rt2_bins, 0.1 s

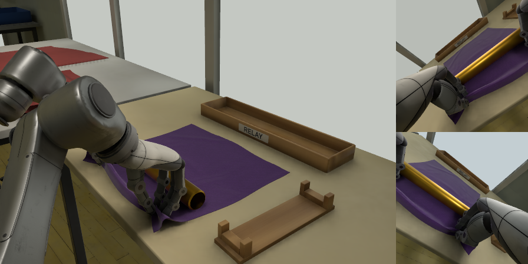R 465 -136 16, 0 0 -100, 100 0 0, 1, tips 17 40 134, 25 56 136, 7 56 135, -11 53 132. L 466 82 16, 0 0 -100, -100 1 0, 2, tips 17 -40 134, 25 -58 135, 6 -58 135, -11 -52 131. Base. Camera 216 -598 390, 54 73 -42, 80 -60 -2

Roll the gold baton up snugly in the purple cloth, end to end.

0 128 128 129 128 129 128 254 128 129 128 128 127 128 128 127 128 128 128 128 128 128 129 128 128 128 255 128 128 128 128 129 128 128 129 128 128 128 128 128 128 128
